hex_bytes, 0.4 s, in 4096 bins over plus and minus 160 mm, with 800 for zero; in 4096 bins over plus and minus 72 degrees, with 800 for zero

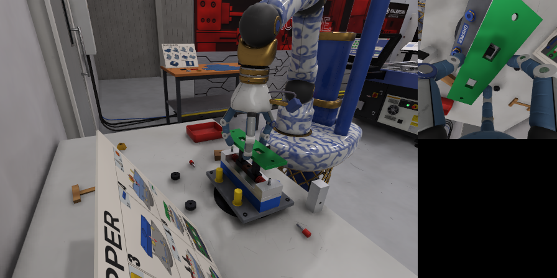R 92 238 460, -1 100 0, -91 -1 -42, 70, tips 0 -46 147, 35 21 146, -36 21 147. Base. Camera 394, 1 44 90, 100 -2 0

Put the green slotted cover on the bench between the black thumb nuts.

67BAD87718008008009DC8008008008107F980C800800800800800800
